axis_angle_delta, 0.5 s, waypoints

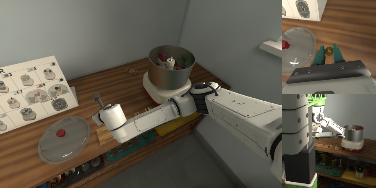R 897 111 865, 70 12 -70, 17 -99 0, 28. Base. Camera 503 146 1400, 51 -41 -75, -63 -78 0

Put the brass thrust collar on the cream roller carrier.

position: -2.6 -13.0 13.7; rotation: 0.00 0.00 -1.00 15.3; gripper: 0.0
